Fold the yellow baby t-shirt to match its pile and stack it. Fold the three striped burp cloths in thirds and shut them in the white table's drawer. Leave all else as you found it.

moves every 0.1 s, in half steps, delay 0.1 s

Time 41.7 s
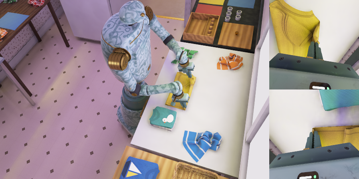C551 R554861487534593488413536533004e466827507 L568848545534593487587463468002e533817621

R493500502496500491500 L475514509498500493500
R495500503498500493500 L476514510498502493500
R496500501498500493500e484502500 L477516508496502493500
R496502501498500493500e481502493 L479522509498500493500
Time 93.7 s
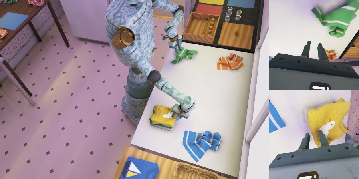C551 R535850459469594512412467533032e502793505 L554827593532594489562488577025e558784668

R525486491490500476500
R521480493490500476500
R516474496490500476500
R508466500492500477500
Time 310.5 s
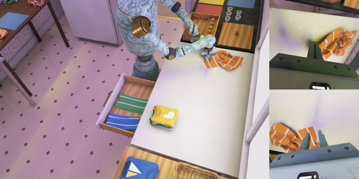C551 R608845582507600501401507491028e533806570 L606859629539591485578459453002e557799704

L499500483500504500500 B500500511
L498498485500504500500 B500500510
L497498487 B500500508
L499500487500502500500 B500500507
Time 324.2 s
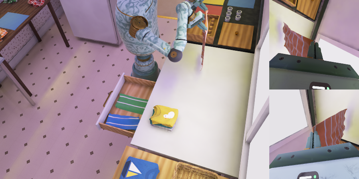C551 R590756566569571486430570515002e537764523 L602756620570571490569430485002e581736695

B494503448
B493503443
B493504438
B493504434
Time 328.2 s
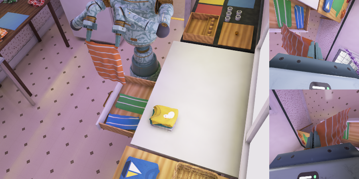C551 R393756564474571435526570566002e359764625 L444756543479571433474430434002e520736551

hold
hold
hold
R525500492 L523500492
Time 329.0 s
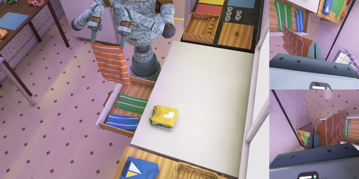C551 R405756559475572435526569567002e363760619 L455756539479572433474430433002e529738550

R584508465502500499500 L581510469503498497500e581536506
R578510468502498499500 L573510470
R571512470502498499500 L566512473501498498500
R559514473502498499500 L556514476501498498500
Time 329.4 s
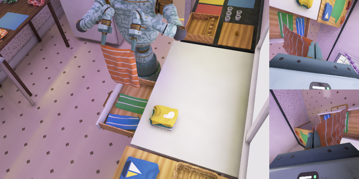C551 R422758552475573437526568569002e376756608 L472758533481573435474432432002e546745552

R550516477 L549516480503496497500
R536518481502498499500 L536518483
R525520486 L525520486502498499500
R513522489505500497500e513518497 L513526491505498497500
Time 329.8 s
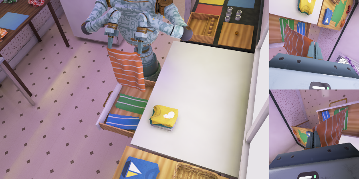C551 R431762547476575438526566570002e386758603 L481762528483574436474433430002e557749555

R505528491505500495500e508522502 L504530493505500495500
R498542493507500496500 L498542493507500496500e499532502
R496558493509500496500 L496556493509500496500e499542504
R496572491511500497500 L496570491511500497500e496548507
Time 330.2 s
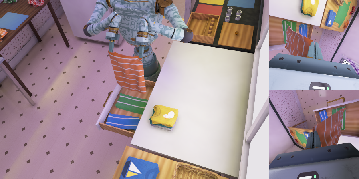C551 R432770545478578442527562573002e388763603 L482770526485578439473438427002e558754556

R496576491509500496500 L496574491509500496500
R498564493507500498500 L498564493507500498500
R497546497505500497500 L497544495505500497500
R498524499 L499522498
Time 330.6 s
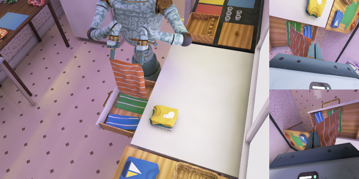C551 R432784543480582447529557577002e391776606 L482785524487582445471443423002e557764558

hold
hold
L501498502
hold
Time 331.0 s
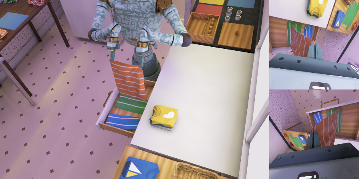C551 R432786543481583447529556578002e392779607 L481786524487583445471444422002e557765558

hold
hold
hold
hold
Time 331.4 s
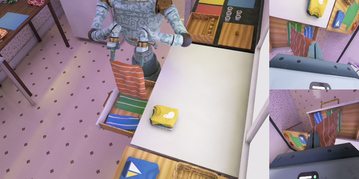C551 R432786543481583447529556578002e392779607 L482786524487583445471444422002e557765558

hold
hold
hold
hold
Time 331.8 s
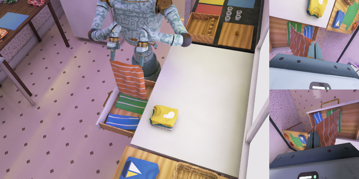C551 R432786543481583447529556578002e392779607 L482786524487583445471444422002e557765558

hold
hold
hold
hold
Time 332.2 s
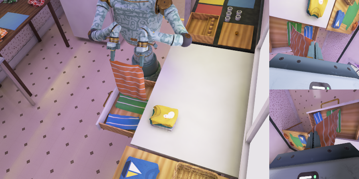C551 R432786543481583447529556578002e392779607 L482786524487583445471444422002e557765558

hold
R506512502502500501500 L503512503502500501500
R511524505504500501500 L509524505
R515534514504500499500 L515534514504500499500
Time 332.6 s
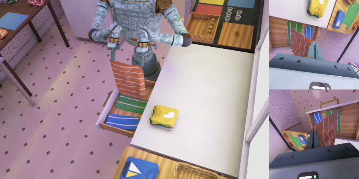C551 R433788543481583448529555578002e393780608 L482789524487583446471445422002e558767559

R513536527504500499500 L515536527
R514534539504500499500 L516532540504500499500
R516528548504500499500 L516528548505500497500
R519522551507500498500e483502508 L519524551507500498500
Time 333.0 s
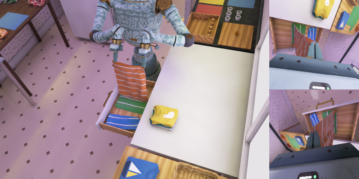C551 R435795549481585450529553580002e393784610 L485795530488584448471447420002e562769561

R519520551507500498500e482496503 L519520551507500498500
R521518552507500496500 L521518552507500498500
R519518551509500496500 L518518553507500496500
R519520551509500496500 L519520551509500496500
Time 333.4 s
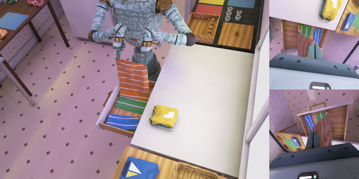C551 R439799560483587454530549582002e390784611 L489800541489587452470451418002e566769563

R520522549509500498500 L518522549509500496500
R518526549509500496500 L518526549509500496500
R516526546509500496500 L518528547509500496500e509514511
R513522537507500498500 L513524537507500498500e507514510
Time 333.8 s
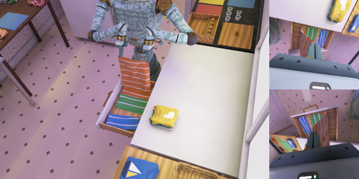C551 R443804570485590460531543585002e389785612 L493805552491590457469457415002e568769564

R510516524504500499500 L508516523505500497500
R505508512 L504508509
R503502505
L499500502
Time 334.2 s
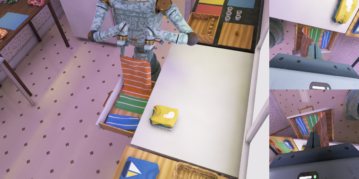C551 R445807574485591462531541586002e389786613 L495808556492591460468459414002e569771566

hold
hold
hold
hold
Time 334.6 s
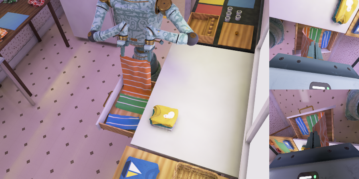C551 R445807575485591462531541586002e389786613 L494808556492591460468460414002e569771566

hold
hold
hold
hold
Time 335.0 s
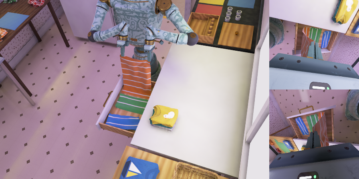C551 R445807574485591462531541586002e389786613 L494808556492591460468460414002e569771566

hold
hold
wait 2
R500512508505500497500 L504510509504500499500
R500526515510502494500 L503524518509500496500
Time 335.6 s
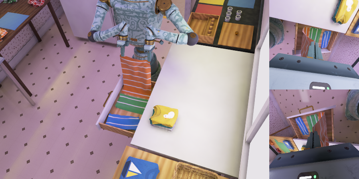C551 R445807574485591462531541586002e389786613 L494808556492591460468460414002e569771566

R501540517514502494500 L502538521514500494500
R501548517519500493500 L503546519516500494500
R502554515519500493500 L503552513516500494500
R502554509514500494500e512540532 L502554507514500494500
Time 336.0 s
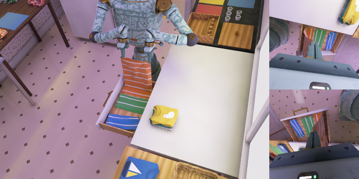C551 R445815578489595471533531589002e390793618 L495815560496595468467469411002e569774567

R498552499509500496500 L499552498511500497500
R494548490507500498500 L494548490509500498500
R491544479504500499500 L491542479
R488540470502500499500 L488538468502500499500
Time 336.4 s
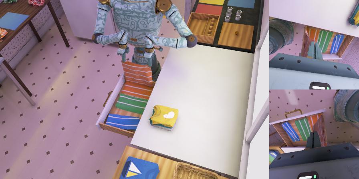C551 R445826577493598480534522591002e393801625 L495827559499597477466478408002e568779569

R485538465502500499500 L487536463
R485536463 L486534461
R486532461500500500500 L484532460502500501500
R484530460500500500500e537516510 L484530460e479522502
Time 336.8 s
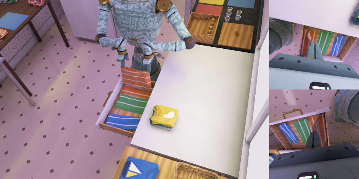C551 R442835570493598482534519592002e398806628 L492835552500598479466480408002e565783570

R484532460e543516510 L484530460
R485534463502500499500e546514507 L486532461502500499500
R485532463502500499500e548508501 L486532461
R484532462502500499500e547504496 L486532461502500499500
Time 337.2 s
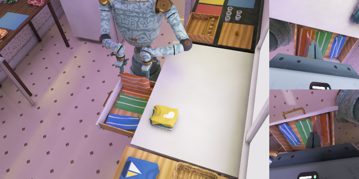C551 R439843561495599484534517592002e409810630 L489843542500598481466483408002e559788570

R484532462502500501500 L485532463504500499500
R485532463504500501500 L485532463
R485532463502500499500 L485534463502500499500
R485534463 L485536463
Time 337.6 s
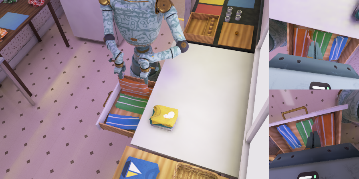C551 R436849554495599487534514593002e415809628 L486849535501599484466485407002e554790569

R485536463 L487534463
R487534465 L489534466
R489526472499500502500 L491528473
R493516479 L493518481
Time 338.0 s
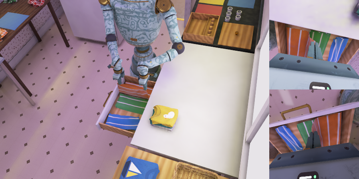C551 R433858546496599488535513593002e420805623 L483858527502599485466487407002e546793568

R497506489 L496508491
hold
hold
hold
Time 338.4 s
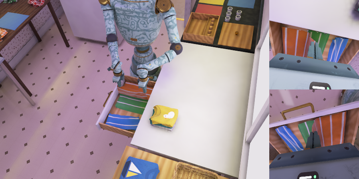C551 R432860543495599488535513593002e421804621 L482860525502599485466486407002e544793568

hold
hold
R497504497 L499504496
R495512495 L496512493
R499518498498500499500 L497520495
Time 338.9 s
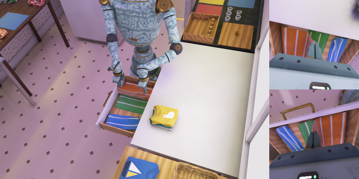C551 R432861543495599488535513593002e421803621 L482861524502599485466486407002e544793568

R501524502 L501526504498500501500
R506528516498498501500 L506528516
R511528528498500501500e500526531 L511528528498500501500
R514524539496500501500e494534542 L514524539498500501500
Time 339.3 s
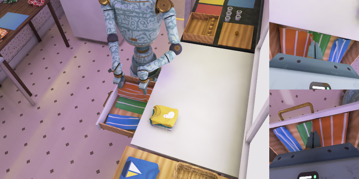C551 R433866545495599486534515593002e422804623 L483866526501599484466485407002e543795570

R516522546e491534545 L518524549
R518522553e495532548 L518522553498500501500
R520524555500500500500e499530549 L520522555
R520524553e502526546 L520524553501500498500
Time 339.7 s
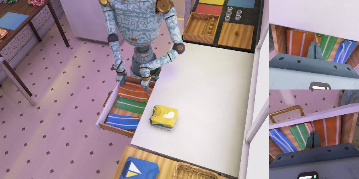C551 R436871555495599484534517593002e421812632 L486872536500598482466483408002e550798574

R519526551504500499500e496520536 L520526549505500497500
R518528549507500498500e496514528 L518528549507500498500
R516532546509500498500e501512525 L516530546507500498500
R514530539509500498500e505508520 L515532542509500496500
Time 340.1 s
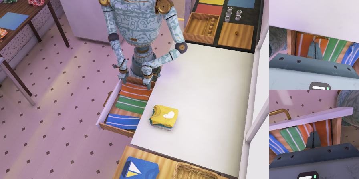C551 R440878566496599488534513593002e421817642 L490878548502599485466487407002e555801579

R513530535509500496500e499504510 L514532533509500496500
R511530528509500496500e497500503 L511530526509500496500
R508530523509500496500 L508528523509500496500
R506522514507500496500 L506522516507500498500
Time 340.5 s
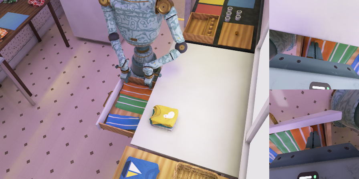C551 R443884572497600493534507594002e421817643 L493884553504600491466493406002e555802581

R504516509505500497500e495498495 L502516509505500497500
R501508504502500499500 L501508502502500499500
hold
hold
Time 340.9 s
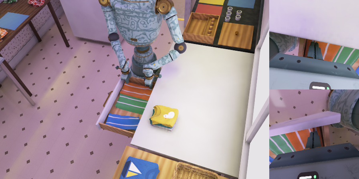C551 R443887574499600497535503594002e421817643 L493887555505600494465496406002e553803581

hold
R500494500500500500511 L501496502500500500511
R500490500e506502502 L501490502
R502482501 L502482501
R502474501 L500474500
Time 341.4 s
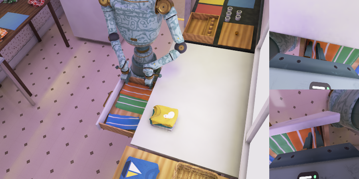C551 R443885574499600497534503594013e421817643 L493886555505600494465496406013e554803581

R501466498499500502500 L500466500
R499460496497500503500e501502504 L499460498498500501500
R497454495e507502506 L497452495496500501500
R498448493496500501500e505500504 L498446493
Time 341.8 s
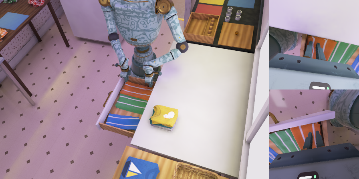C551 R443878573498600495534505594013e420817644 L493878555505600493465495406013e557801580

R497444489495500503500e497498497 L495444488496500501500
R494442484495500503500e489496489 L494444486493500502500
R490440476493502502500e483492481 L491440479493500502500
R488440470493500504500e480490474 L490440470493500502500
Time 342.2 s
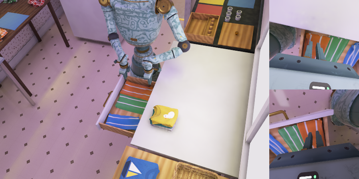C551 R442866570497600491534509593013e420817643 L492866552503599489465490407013e559797578

R489450472493500502500e484488475 L489450472493500502500
R493466479496500501500e489490480 L491466479
R497480489 L495480488498500501500
hold
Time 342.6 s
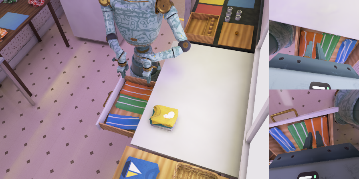C551 R440856565495599487534514593013e417815639 L490857546502599485466486407013e559793574

hold
hold
R487502486499498502509 L485502494499498496509
R472502467498494501500 L467502483496496491500
R458502451498490499500 L450504471493492488500
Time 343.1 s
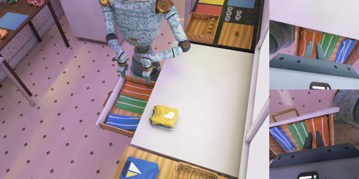C551 R439856564495599487534514593021e416814637 L489857546503599484466486407022e558794574

R448502440498488499500 L439504464492490485500
R444504434496486501500e504476462 L434504463492490483500
R445504437496486501500e503474461 L435502463490490485500
R458502449496490501500e497476466 L449502473491492487500
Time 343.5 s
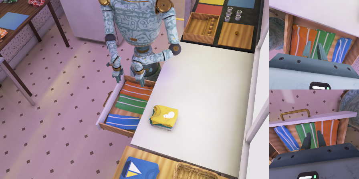C551 R429857551496599485526516595022e416810630 L477858539514597480470485406022e539796570

R470500465498494501500 L466502482494494492500
R486500482498496501500 L482500491497498497500
R495498495
L500498500500500500500
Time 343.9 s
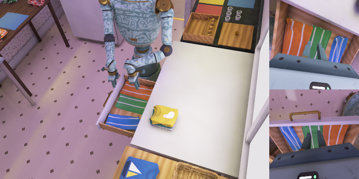C551 R423858543496599483520517596022e415806624 L469858534522595477473483405022e526795569

hold
hold
hold
B502500500
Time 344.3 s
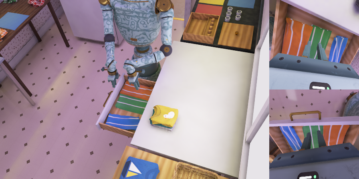C551 R422858543496598483520518596022e415806625 L469858534522595477473483405022e526795569

B505501500
B509502501
B512502501
B516502502
